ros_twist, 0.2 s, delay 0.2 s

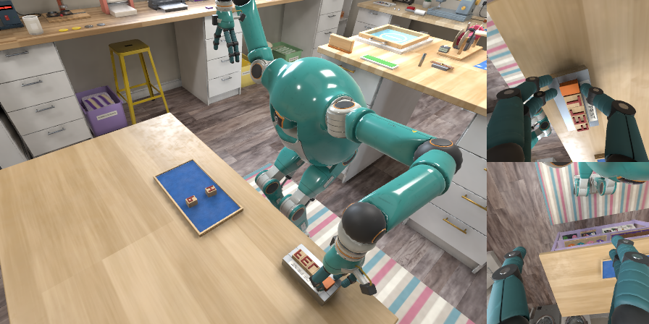R 292 -230 303, 0 0 -100, 0 100 0, 126, tips 0 -75 146, 12 74 147, -12 74 147. L 458 574 52, 0 -1 -100, 97 -22 0, 39, tips 0 28 146, 12 -31 147, -12 -24 147. Base. Camera 807 711 686, -41 -63 -66, -85 53 3

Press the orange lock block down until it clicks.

right_twist: {linear: {x: 0.000, y: 0.000, z: 0.000}, angular: {x: 0.00, y: 0.00, z: 0.00}}
right_gripper: {position: 0.126}
right_thumb: {thumb_x: 0.000, thumb_y: 0.000, thumb_z: 0.000}
right_index: {index_x: 0.000, index_y: 0.000, index_z: 0.000}
right_middle: {middle_x: 0.000, middle_y: 0.000, middle_z: 0.000}
left_twist: {linear: {x: -0.069, y: -0.002, z: 0.004}, angular: {x: 0.00, y: 0.00, z: 0.00}}
left_gripper: {position: 0.040}
left_thumb: {thumb_x: 0.000, thumb_y: 0.000, thumb_z: 0.000}
left_index: {index_x: 0.000, index_y: 0.000, index_z: 0.000}
left_middle: {middle_x: 0.000, middle_y: 0.000, middle_z: 0.000}
cmd_vel: {linear: {x: 0.000, y: 0.000}, angular: {z: 0.00}}
